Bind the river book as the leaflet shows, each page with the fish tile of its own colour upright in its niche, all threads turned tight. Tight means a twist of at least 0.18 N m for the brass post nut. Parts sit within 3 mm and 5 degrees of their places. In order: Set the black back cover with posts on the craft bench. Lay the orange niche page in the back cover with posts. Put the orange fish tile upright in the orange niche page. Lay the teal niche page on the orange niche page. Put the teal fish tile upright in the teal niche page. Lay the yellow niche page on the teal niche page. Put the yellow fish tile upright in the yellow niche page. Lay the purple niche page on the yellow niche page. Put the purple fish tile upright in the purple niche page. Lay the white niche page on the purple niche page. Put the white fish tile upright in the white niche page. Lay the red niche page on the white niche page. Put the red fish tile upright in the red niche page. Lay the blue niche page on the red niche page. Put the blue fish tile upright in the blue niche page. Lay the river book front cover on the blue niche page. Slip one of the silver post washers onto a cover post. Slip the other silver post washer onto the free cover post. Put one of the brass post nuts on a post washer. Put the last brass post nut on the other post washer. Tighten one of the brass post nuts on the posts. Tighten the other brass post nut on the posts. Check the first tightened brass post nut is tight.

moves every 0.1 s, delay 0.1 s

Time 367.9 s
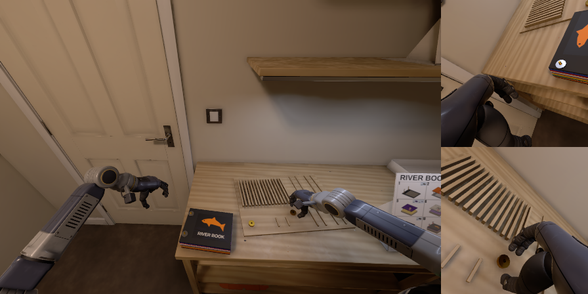C535 R583654351500600500492500600038t515520624i524573625m506574625r490540566l479539559e623581259 L433638351500600500433500426064t515492624i523414625m506414625r490460566l479461559e392609262

hold
R500501500
R500509504500501500500
R499517507
R499517505
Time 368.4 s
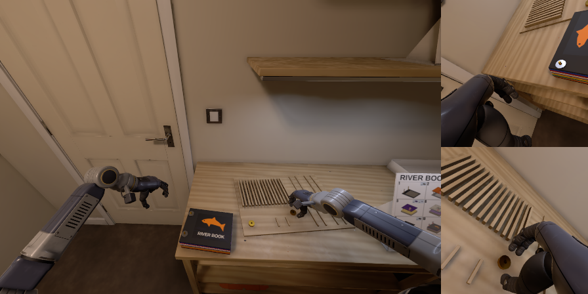C535 R582657352500600500492500600038t515520624i524573625m506574625r490540566l479539559e622584261 L433638351500600500433500426064t515492624i523414625m506414625r490460566l479461559e392609262

R500513501
R500506499
hold
Rt500504500i500497500m500496500
Rt500505500m500495500
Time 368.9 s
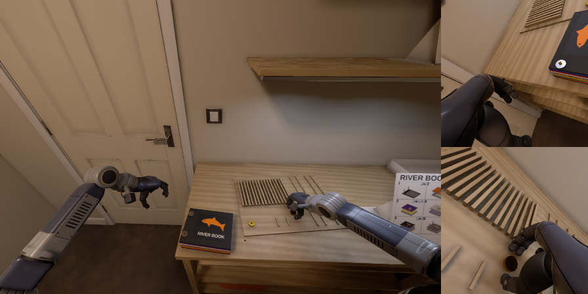C535 R582662353500600500492500600038t515520624i524573625m506574625r490540566l479539559e621587261 L433638351500600500433500426064t515492624i523414625m506414625r490460566l479461559e392609262

Ri500496500m500495500
Rt500504500i500497500m500495500
Ri500497500m500495500
Rt500503500i500497500m500495500
Rt500504500i500497500m500495500
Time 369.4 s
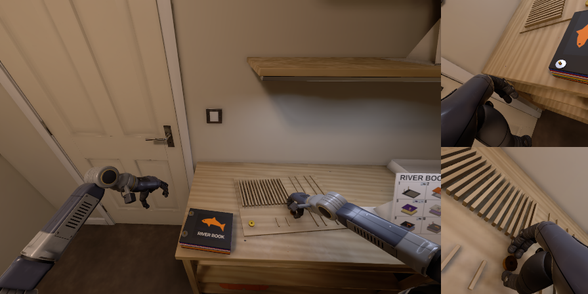C535 R582662353500600500492500600027t515525624i523568625m506566625r490540566l479539559e621587261 L433638351500600500433500426064t515492624i523414625m506414625r490460566l479461559e392609262

Ri500497500m500495500
Rt500504500i500497500m500495500
Rt499500500i500497501m501500500
Ri500497501
Ri500496500m500501499
